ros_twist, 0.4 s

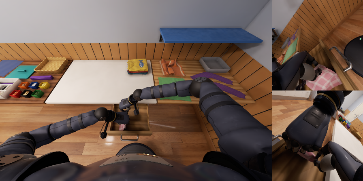R 414 79 807, 0 -4 -100, -3 100 -4, 0, tips 16 40 123, 16 55 124, 7 45 63, -10 43 56, -22 42 51. L 323 79 806, 12 0 -99, -2 100 0, 0, tips 15 -40 123, 16 -56 124, 6 -45 63, -10 -43 57, -22 -42 51. Base. Head 0 53. Camera 124 0 1462, 60 0 -80, 0 -100 0

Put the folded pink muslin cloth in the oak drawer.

right_twist: {linear: {x: 0.000, y: -0.056, z: -0.041}, angular: {x: 0.00, y: 0.00, z: 0.00}}
right_gripper: {position: 0.000}
right_thumb: {thumb_x: 0.000, thumb_y: 0.000, thumb_z: 0.000}
right_index: {index_x: 0.000, index_y: 0.000, index_z: 0.000}
right_middle: {middle_x: 0.000, middle_y: 0.000, middle_z: 0.000}
right_ring: {ring_x: 0.000, ring_y: 0.000, ring_z: 0.000}
right_little: {little_x: 0.000, little_y: 0.000, little_z: 0.000}
left_twist: {linear: {x: -0.001, y: -0.057, z: -0.040}, angular: {x: 0.00, y: 0.00, z: 0.00}}
left_gripper: {position: 0.000}
left_thumb: {thumb_x: 0.000, thumb_y: 0.000, thumb_z: 0.000}
left_index: {index_x: 0.000, index_y: 0.000, index_z: 0.000}
left_middle: {middle_x: 0.000, middle_y: 0.000, middle_z: 0.000}
left_ring: {ring_x: 0.000, ring_y: 0.000, ring_z: 0.000}
left_little: {little_x: 0.000, little_y: 0.000, little_z: 0.000}
cmd_vel: {linear: {x: 0.000, y: 0.000}, angular: {z: 0.000}}
head: {pan: 0.00, tilt: 0.00}
